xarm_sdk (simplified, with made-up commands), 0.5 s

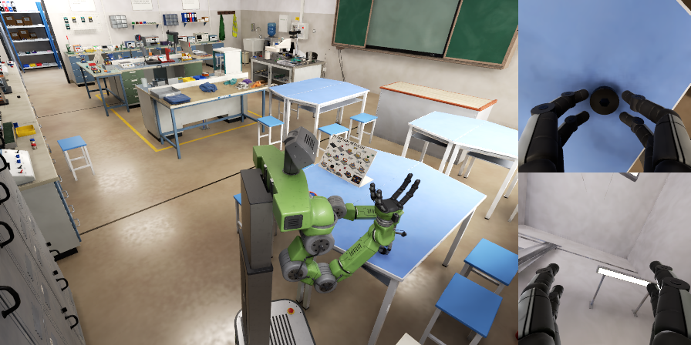R 325 -240 693, -9 -8 99, -99 -8 -9, 126, tips 18 -74 147, 18 74 147, -18 74 147, -18 -74 147. L 635 62 30, -1 -1 -100, -50 -87 1, 47, tips 18 32 146, 18 -31 146, -18 -31 146, -18 31 147. Base. Camera -294 -953 1233, 17 84 -51, 98 -20 0
right.set_servo_cartesian([325.1, -240.2, 693.1, -5.3, -4.5, 94.9])
right.set_gripper_position(850)
right.move_thumb(18.4, -73.9, 146.6)
right.move_index(18.4, 73.8, 146.7)
right.move_middle(-18.4, 73.8, 146.7)
right.move_ring(-18.4, -73.8, 146.7)
left.set_servo_cartesian([635.2, 62.4, 30.4, 179.4, 0.0, -29.8])
left.set_gripper_position(315)
left.move_thumb(18.1, 31.8, 146.4)
left.move_index(18.4, -31.0, 146.3)
left.move_middle(-18.4, -31.0, 146.3)
left.move_ring(-18.4, 31.4, 146.5)
base.move(0.0, 0.0, 0.0)

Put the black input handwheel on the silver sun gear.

right.set_servo_cartesian([325.2, -240.4, 693.0, -5.3, -4.4, 94.9])
right.move_thumb(18.4, -73.8, 146.7)
right.move_index(18.4, 73.6, 146.7)
right.move_middle(-18.4, 73.6, 146.7)
right.move_ring(-18.4, -73.6, 146.7)
left.set_servo_cartesian([636.0, 62.7, 15.7, 179.4, -0.1, -29.7])
left.set_gripper_position(317)
left.move_thumb(18.1, 31.9, 146.3)
left.move_index(18.4, -31.2, 146.3)
left.move_middle(-18.4, -31.1, 146.2)
left.move_ring(-18.4, 31.8, 146.5)
base.move(-0.1, -0.1, 0.0)
